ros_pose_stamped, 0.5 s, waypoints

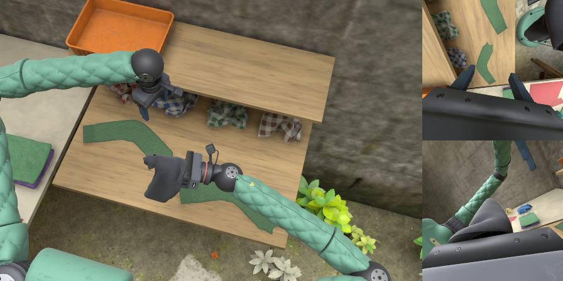R 516 -13 414, -16 97 20, 92 22 -34, 5. L 671 53 457, 0 0 -100, -93 36 0, 75. Base. Camera -19 -317 1705, 45 12 -89, 28 -96 1
right_pose: {position: {x: 0.5157, y: -0.0126, z: 0.4140}, orientation: {x: -0.487, y: -0.403, z: -0.392, w: 0.669}}
right_gripper: {position: 0.0049}
left_pose: {position: {x: 0.6712, y: 0.0529, z: 0.4575}, orientation: {x: -0.568, y: 0.823, z: 0.001, w: 0.001}}
left_gripper: {position: 0.0748}
base: {forward: 0.0000, left: 0.0000, turn_left: 0.000}

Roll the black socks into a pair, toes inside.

right_pose: {position: {x: 0.5184, y: -0.0188, z: 0.4307}, orientation: {x: -0.527, y: -0.328, z: -0.308, w: 0.721}}
right_gripper: {position: 0.0000}
left_pose: {position: {x: 0.6713, y: 0.0529, z: 0.4577}, orientation: {x: -0.568, y: 0.823, z: 0.001, w: 0.001}}
